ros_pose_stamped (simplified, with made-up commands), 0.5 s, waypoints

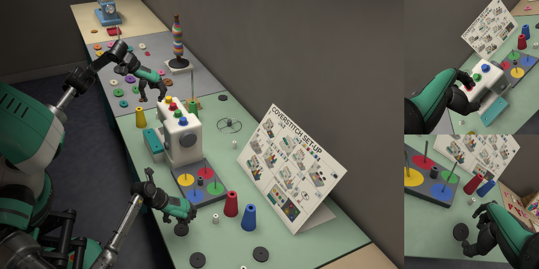R 614 -129 60, 1 0 -100, 100 1 1, 42, tips 15 8 118, 15 86 119, 7 43 74, -10 40 66, -21 39 60. L 558 264 317, -1 0 -100, -100 0 1, 39, tips 15 -20 125, 24 -73 126, 6 -74 126, -10 -40 66, -21 -39 60. Base. Camera 587 -825 1008, 12 77 -63, 99 -15 0
right_pose: {position: {x: 0.6135, y: -0.1289, z: 0.0601}, orientation: {x: 0.704, y: 0.710, z: 0.003, w: 0.004}}
right_gripper: {position: 0.0418}
right_thumb: {thumb_x: 0.0151, thumb_y: 0.0078, thumb_z: 0.1181}
right_index: {index_x: 0.0150, index_y: 0.0861, index_z: 0.1191}
right_middle: {middle_x: 0.0066, middle_y: 0.0432, middle_z: 0.0744}
right_ring: {ring_x: -0.0098, ring_y: 0.0403, ring_z: 0.0662}
right_little: {little_x: -0.0211, little_y: 0.0387, little_z: 0.0599}
left_pose: {position: {x: 0.5580, y: 0.2640, z: 0.3170}, orientation: {x: 0.708, y: -0.707, z: -0.004, w: 0.004}}
left_gripper: {position: 0.0388}
left_thumb: {thumb_x: 0.0150, thumb_y: -0.0197, thumb_z: 0.1248}
left_index: {index_x: 0.0237, index_y: -0.0732, index_z: 0.1257}
left_middle: {middle_x: 0.0062, middle_y: -0.0738, middle_z: 0.1257}
left_ring: {ring_x: -0.0100, ring_y: -0.0405, ring_z: 0.0662}
left_little: {little_x: -0.0211, little_y: -0.0395, little_z: 0.0598}
base: {forward: 0.0000, left: 0.0000, turn_left: 0.000}

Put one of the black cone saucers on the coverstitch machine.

right_pose: {position: {x: 0.6135, y: -0.1306, z: 0.0067}, orientation: {x: 0.705, y: 0.710, z: 0.003, w: 0.004}}
right_gripper: {position: 0.0420}
right_thumb: {thumb_x: 0.0147, thumb_y: 0.0073, thumb_z: 0.1182}
right_index: {index_x: 0.0148, index_y: 0.0867, index_z: 0.1197}
right_middle: {middle_x: 0.0066, middle_y: 0.0432, middle_z: 0.0745}
right_ring: {ring_x: -0.0098, ring_y: 0.0405, ring_z: 0.0661}
right_little: {little_x: -0.0213, little_y: 0.0391, little_z: 0.0594}
left_pose: {position: {x: 0.5579, y: 0.2640, z: 0.3170}, orientation: {x: 0.708, y: -0.707, z: -0.003, w: 0.004}}
left_thumb: {thumb_x: 0.0151, thumb_y: -0.0193, thumb_z: 0.1248}
left_index: {index_x: 0.0237, index_y: -0.0733, index_z: 0.1257}
left_middle: {middle_x: 0.0061, middle_y: -0.0738, middle_z: 0.1256}
left_little: {little_x: -0.0209, little_y: -0.0395, little_z: 0.0599}
base: {forward: -0.0001, left: 0.0000, turn_left: 0.000}
